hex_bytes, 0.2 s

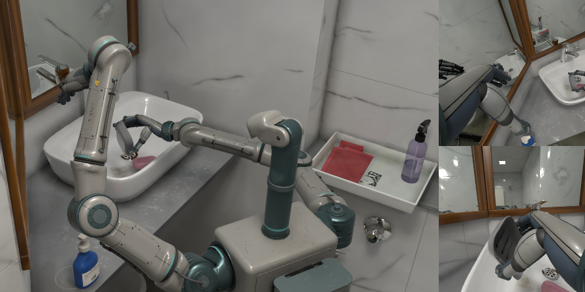R -252 1082 1699, -81 56 -20, -50 -48 72, 81, tips 14 -3 122, 21 97 121, 4 88 123, -13 91 119, -28 95 102. L -282 766 1362, 7 96 28, 90 6 -43, 93, tips 15 10 122, 21 -103 119, 4 -105 123, -13 -106 119, -28 -102 98. Camera 1292, 3 54 84, 100 -5 0

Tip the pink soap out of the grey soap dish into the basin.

9446DA8388DE7885C848E800800800800800800800800800800800800800800800800800800800800800000800800800800800800800800800800800800800800800
